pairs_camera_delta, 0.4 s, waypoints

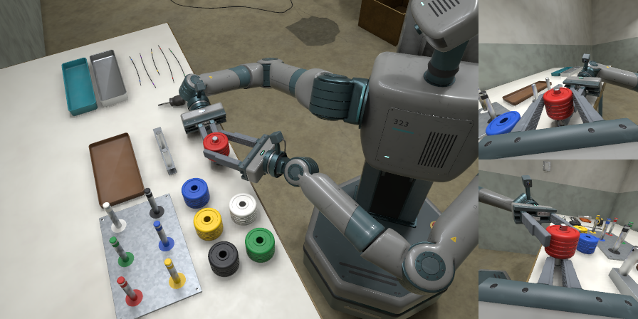R -59 -6 1132, 34 84 -41, -94 31 -15, 15. L -63 -42 1088, -83 -28 48, 53 -68 51, 69. Camera 875, -9 -64 -76

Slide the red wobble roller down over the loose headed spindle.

R: position x=+0 y=+0 z=+0 rotation rx=+0.0 ry=+0.0 rz=+0.1 grip=+17 | L: position x=+0 y=+0 z=+0 rotation rx=+0.1 ry=+0.0 rz=+0.1 grip=-10
